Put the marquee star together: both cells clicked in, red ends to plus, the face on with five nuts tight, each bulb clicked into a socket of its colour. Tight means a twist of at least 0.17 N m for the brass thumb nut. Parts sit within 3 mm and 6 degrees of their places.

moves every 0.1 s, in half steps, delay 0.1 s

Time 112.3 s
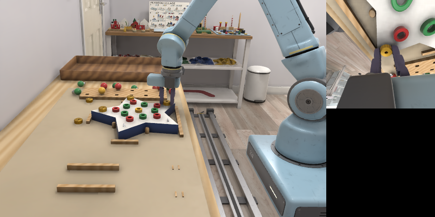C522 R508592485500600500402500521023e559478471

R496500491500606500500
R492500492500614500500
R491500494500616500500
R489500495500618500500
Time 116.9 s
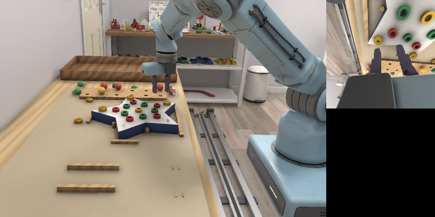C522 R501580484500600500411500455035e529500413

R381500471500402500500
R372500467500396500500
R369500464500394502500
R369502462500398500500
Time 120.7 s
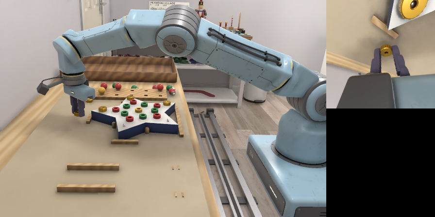C522 R435591462499600500579501438023e510525434

R538466489500414500500
R545484484500400500500
R549496483500396498500
R554500482500392498500
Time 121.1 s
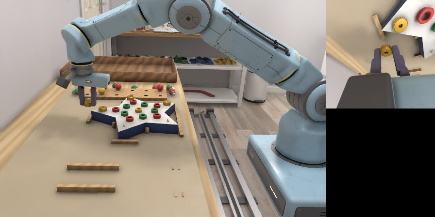C522 R444585459499600500600501499023e517511434

R556498483500394500500
R557498485500394500500
R559498485500392498500
R559500485500392498500
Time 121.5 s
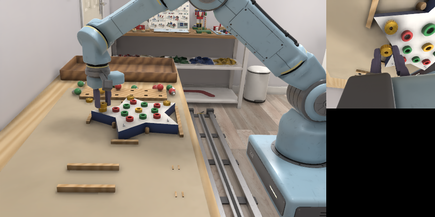C522 R456585456499600500570501572023e526498437

R560500490500392500500
R562498492500392500500
R563498493500392500500
R561500494500394500500
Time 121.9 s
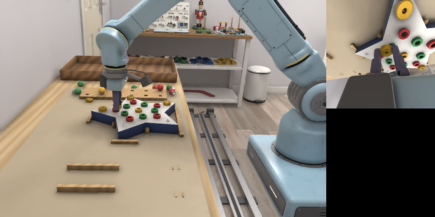C522 R469585454499600500495500600023e535489444

R560500498500394498500
R560498500500394498500
R557498501498394500500
R557500503498392500500
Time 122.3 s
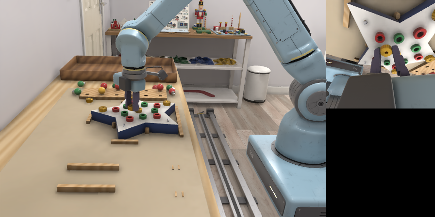C522 R483585453500600500424500565023e544482450

R554500505500394500500
R552500504500394500500
R550500504500394500500
R549502504500392500500
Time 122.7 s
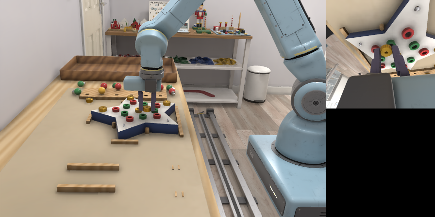C522 R494585454500600500401500490023e552478457

R545504503498394500500
R542512504498400500500
R536518503500412500500
R527512500500434500500
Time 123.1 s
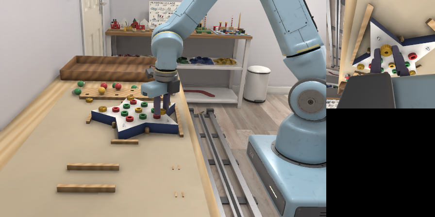C522 R504587455499600500436500424023e558476463

R515504499500460500500
R506500499500482500500
hold
hold
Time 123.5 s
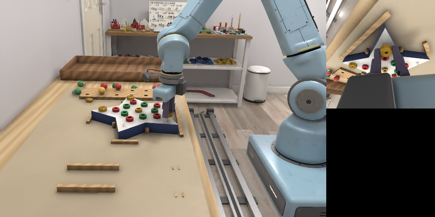C522 R507588455499600500458500409023e560476466

R500502500
R500506500
R500510500
R500512500
R500512500
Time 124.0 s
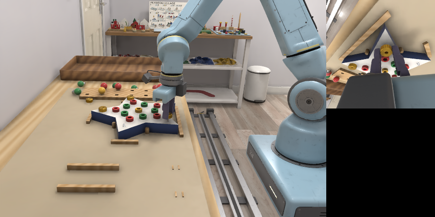C522 R507589455499600500458500409023e559476466

R500512500
R500510500
R500506500
hold
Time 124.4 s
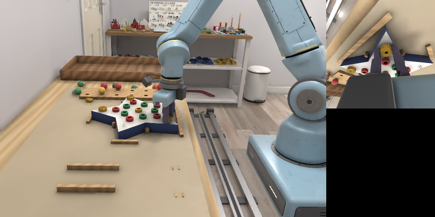C522 R507591455500600500458500409023e557478467

hold
R503504497500528500500
R505504495500558500500
R506504493500584500500
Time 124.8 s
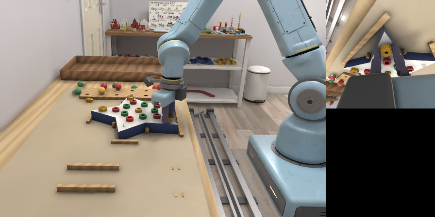C522 R507591455499600500445500416023e557477466

R506504491500600500500
R505504489500608500500
R503502488500610500500
R501502488500608500500
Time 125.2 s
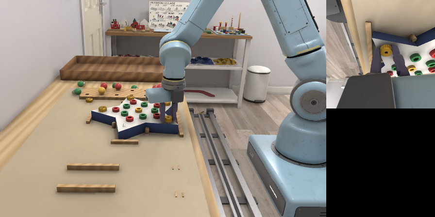C522 R509591453500600500403500475023e557476459

R499502487500610500500
R497502489500612500500
R495502488500612500500
R492502490500610500500
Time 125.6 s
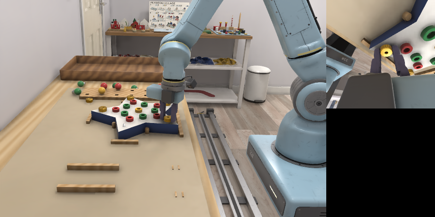C522 R508592450500600500416500554023e556475451

R492502492500608500500
R489502493500612500500
R488502497500612500500
R488502499500610500500
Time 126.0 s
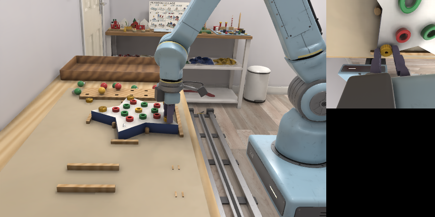C522 R506592449500600500482500598023e555475444

R489502502500610500500
R489502503500610500500
R490502506500610500500e487510460
R492502506500610500500
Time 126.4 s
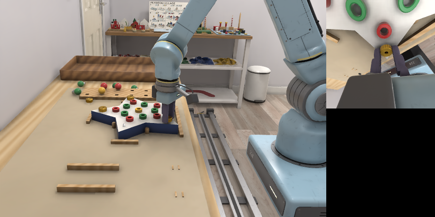C522 R504592450500600500560500580023e553476437

R494502509500610500500
R496502509500610500500
R498502510500610500500
R500500510500610500500
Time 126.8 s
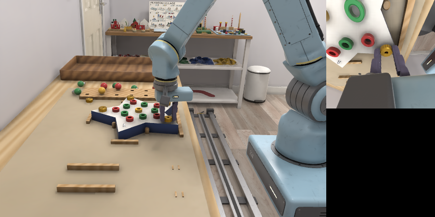C522 R503592451500600500599501510023e550478429

R502500511500610500500
R504500509500608500500
R506500508500610500500
R509500506500608500500
